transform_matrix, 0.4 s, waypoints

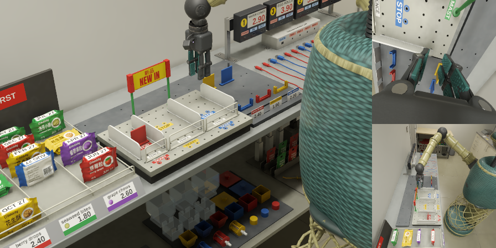R 712 -64 96, 0 1 -100, 100 -4 0, 32. Camera -570 1155 975, 64 -57 -52, -68 -73 -4
matrix: 0.039 0.999 0.002 0.712 0.999 -0.039 0.005 -0.064 0.005 0.002 -1.000 0.096; gripper: 0.032

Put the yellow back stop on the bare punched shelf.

matrix: 0.040 0.999 0.004 0.750 0.999 -0.040 0.000 -0.140 0.000 0.004 -1.000 0.068
